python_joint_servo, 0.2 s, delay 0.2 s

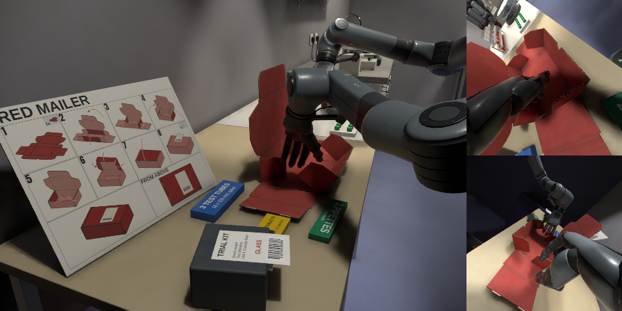R joints 34 59 -18 89 109 -87 -65, 557 -267 146, 0 18 -98, 0 98 18, 10, tips 17 28 123, 25 65 124, 6 44 75, -13 40 67. L joints 45 47 -53 108 63 -69 -25, 552 80 57, 16 27 -95, -14 96 25, 0, tips 67 -95 79, 27 -81 105, 6 -85 111, -16 -79 106. Torso joints 688. Base. Camera 354 868 404, 39 -85 -36, -91 -41 -1
right.servo_j([0.590, 1.029, -0.314, 1.562, 1.910, -1.525, -1.137])
right.gripper.move(0.010)
right.move_thumb(0.017, 0.028, 0.123)
right.move_index(0.025, 0.065, 0.124)
right.move_middle(0.006, 0.044, 0.075)
right.move_ring(-0.013, 0.040, 0.067)
left.servo_j([0.788, 0.813, -0.932, 1.886, 1.093, -1.210, -0.435])
left.gripper.move(0.000)
left.move_thumb(0.067, -0.095, 0.079)
left.move_index(0.027, -0.081, 0.105)
left.move_middle(0.006, -0.085, 0.111)
left.move_ring(-0.016, -0.079, 0.106)
torso.move(0.688)
base.move(0.000, 0.000, 0.000)

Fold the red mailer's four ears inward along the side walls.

right.servo_j([0.566, 0.963, -0.197, 1.255, 2.079, -1.655, -1.377])
right.gripper.move(0.024)
right.move_thumb(0.017, 0.016, 0.123)
right.move_index(0.026, 0.076, 0.124)
right.move_middle(0.006, 0.044, 0.074)
left.servo_j([0.792, 0.808, -0.936, 1.876, 1.097, -1.218, -0.434])
left.move_thumb(0.067, -0.096, 0.079)
left.move_middle(0.006, -0.085, 0.112)
